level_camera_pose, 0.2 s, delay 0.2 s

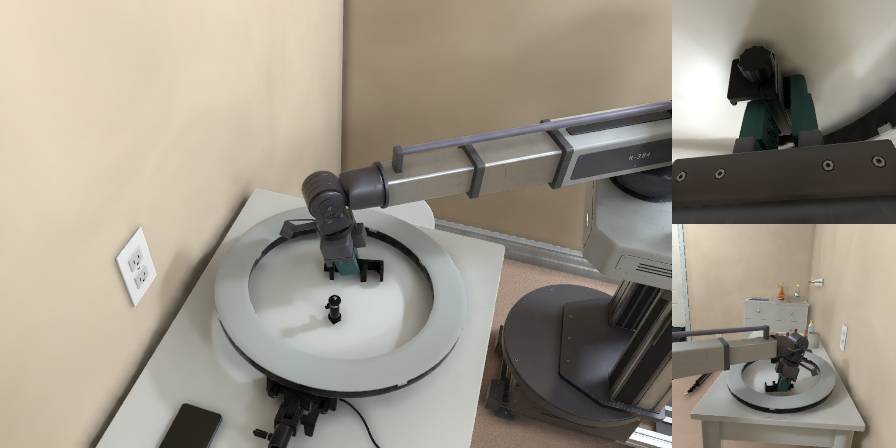R 30 900 766, 26 97 -2, 8 0 100, 14. Camera 1680, 0 72 70, 100 -1 0
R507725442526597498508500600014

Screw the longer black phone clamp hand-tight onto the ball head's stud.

R507719442526597498508500600000
